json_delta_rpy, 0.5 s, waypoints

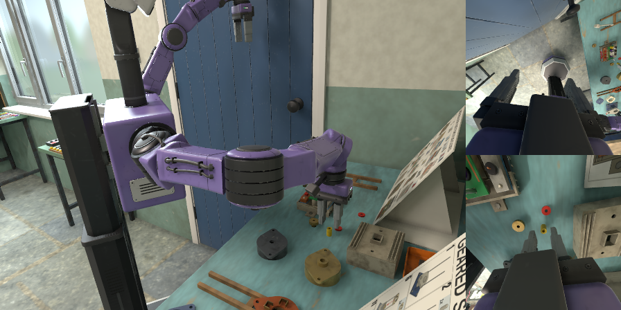R 473 -334 48, 0 0 -100, 57 -82 0, 30. L 509 300 503, 0 0 -100, 0 -100 0, 94. Base. Camera 25 -925 543, 29 88 -37, 94 -34 -8

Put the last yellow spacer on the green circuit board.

{"right": {"position": {"x": -0.5, "y": -0.1, "z": -29.6}}, "left": {"position": {"x": 0.0, "y": 0.1, "z": 0.0}}}
